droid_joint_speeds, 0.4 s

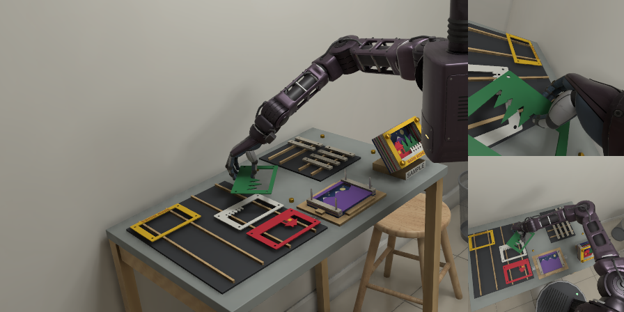R joints 81 58 -107 93 48 -36 65, 563 -269 73, 4 10 -99, 100 -5 3, 36, tips 13 13 105, 18 62 105, 3 62 105, -11 62 102, -23 59 92. Torso joints 684. Base. Camera 365 1225 834, 13 -90 -42, -99 -9 -11

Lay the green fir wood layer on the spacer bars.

[0.17, 0.18, -0.24, 0.16, 0.63, 0.41, -1.07, 0.73, 0.000, 0.000, 0.000, 0.000, 0.000, 0.000, 0.000, 0.000, 0.000, 0.000, 0.000, 0.000, 0.000, 0.000, 0.000, 0.000, 0.000, 0.000, 0.000]
